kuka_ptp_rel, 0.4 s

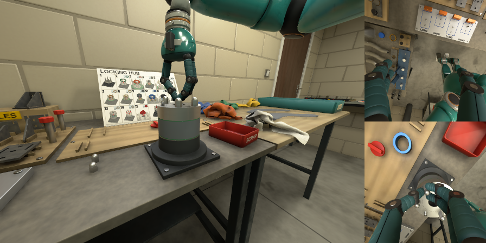R joints 94 82 -55 115 102 -98 -148, 440 -268 1000, 1 0 -100, -91 -42 0, 0, tips 0 -9 145, 12 8 146, -12 8 146. L joints 28 135 19 85 -44 114 -72, 339 403 1263, 0 0 -100, 0 -100 0, 126, tips 0 75 145, 12 -74 147, -12 -74 147. Torso joints 432. Base. Head -40 15. Camera 175 -60 1017, 74 -62 -26, -64 -77 0

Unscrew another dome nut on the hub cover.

R: PTP_REL {A1 -0.07, A2 0.18, A3 0.08, A4 0.11, A5 0.07, A6 0.00, A7 0.65}
R: GRIP(5.3)
R: SET_thumb({thumb_x 0.0, thumb_y -13.0, thumb_z 4.5})
R: SET_index({index_x 0.0, index_y 9.2, index_z 2.6})
R: SET_middle({middle_x 0.0, middle_y 9.9, middle_z 2.9})
